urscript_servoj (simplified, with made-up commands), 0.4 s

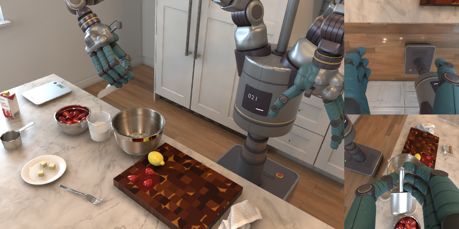R joints 19 47 -9 57 24 92 -48, 754 -344 306, -10 67 -73, 95 29 14, 14, tips 0 -23 232, 37 18 234, 0 19 235, -37 16 234. L joints -5 11 -15 123 -24 46 97, 511 328 269, 0 0 -100, 0 -100 0, 202, tips 0 120 232, 37 -117 234, 0 -117 234, -37 -117 234. Torso joints 233. Camera 1539 522 900, -66 -51 -56, -64 77 5
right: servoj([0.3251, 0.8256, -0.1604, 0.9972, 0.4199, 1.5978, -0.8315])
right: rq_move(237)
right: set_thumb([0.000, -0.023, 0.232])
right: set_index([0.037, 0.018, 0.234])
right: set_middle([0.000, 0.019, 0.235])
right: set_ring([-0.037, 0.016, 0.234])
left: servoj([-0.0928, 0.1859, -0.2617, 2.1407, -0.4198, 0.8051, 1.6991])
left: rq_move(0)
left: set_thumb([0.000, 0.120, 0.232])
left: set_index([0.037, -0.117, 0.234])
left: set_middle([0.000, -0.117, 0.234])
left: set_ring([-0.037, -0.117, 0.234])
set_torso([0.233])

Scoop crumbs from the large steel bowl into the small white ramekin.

right: servoj([0.3112, 0.9101, -0.0798, 0.9486, 0.5311, 1.6619, -0.7325])
right: rq_move(255)
right: set_thumb([0.000, 0.005, 0.219])
right: set_index([0.037, 0.003, 0.228])
right: set_middle([0.000, 0.002, 0.229])
right: set_ring([-0.037, 0.002, 0.228])
